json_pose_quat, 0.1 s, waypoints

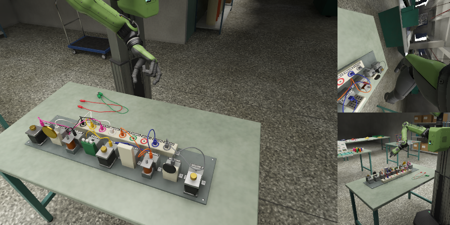R 436 -367 349, 32 -62 -72, 88 47 -2, 44, tips 16 5 123, 15 84 120, 7 44 74, -10 40 66. Base. Camera 964 -837 796, -49 57 -66, 76 65 -1
{"arm": {"position": [0.436, -0.367, 0.349], "rotation": [0.316, 0.474, 0.798, -0.198], "gripper": 0.044, "thumb": [0.016, 0.005, 0.123], "index": [0.015, 0.084, 0.120], "middle": [0.007, 0.044, 0.074], "ring": [-0.010, 0.040, 0.066]}, "base": [0.000, 0.000, 0.000]}

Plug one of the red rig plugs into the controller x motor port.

{"arm": {"position": [0.421, -0.380, 0.339], "rotation": [0.317, 0.471, 0.799, -0.198], "gripper": 0.030, "thumb": [0.015, 0.016, 0.107], "index": [0.016, 0.075, 0.107], "ring": [-0.010, 0.041, 0.067]}}
